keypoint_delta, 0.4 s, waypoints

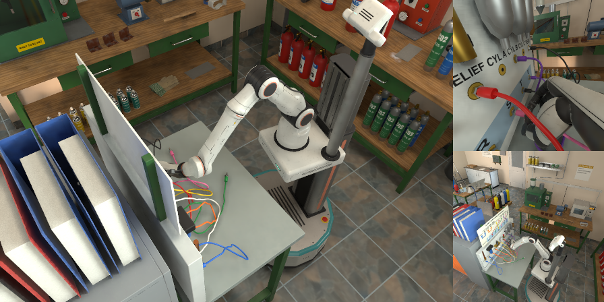R -320 1341 893, -55 74 -39, -58 0 81, 0, tips 23 57 156, 27 74 158, 9 64 89, -14 61 79, -31 59 72. Base. Camera 1409, 1 77 64, 100 -1 0

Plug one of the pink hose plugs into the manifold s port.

R489499490499499500499499500t504522487i504479486m500500500r499501500l501499501 B500500500
